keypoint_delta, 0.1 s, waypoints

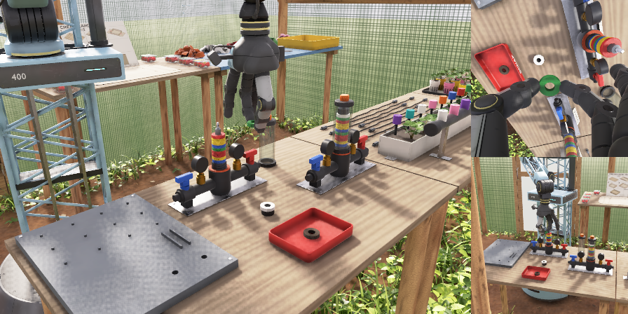R 38 257 856, 0 100 -1, -34 1 94, 27, tips 0 -26 175, 30 94 176, 0 24 177, -30 94 176. Camera 459, -1 37 93, 100 2 0

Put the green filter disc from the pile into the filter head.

R429499566505500522493498482t500507498i500500500m500489497r500500500
